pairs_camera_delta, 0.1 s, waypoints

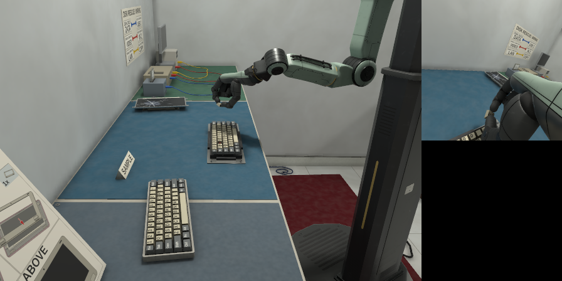R 34 -132 1245, -40 85 35, -63 -53 57, 3, tips 23 40 129, 24 69 131, 8 54 76, -13 52 68. Base. Camera 505, 0 -91 -41

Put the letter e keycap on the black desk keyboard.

position x=+0 y=+11 z=-12 rotation rx=-3.5 ry=+6.9 rz=-0.4 grip=-3 thumb thumb_x=+1 thumb_y=+6 thumb_z=-3 index index_x=+1 index_y=-6 index_z=-2 middle middle_x=+0 middle_y=+0 middle_z=+0 ring ring_x=+0 ring_y=-1 ring_z=+0 | base forward=-1 left=+0 turn_left=+0.0
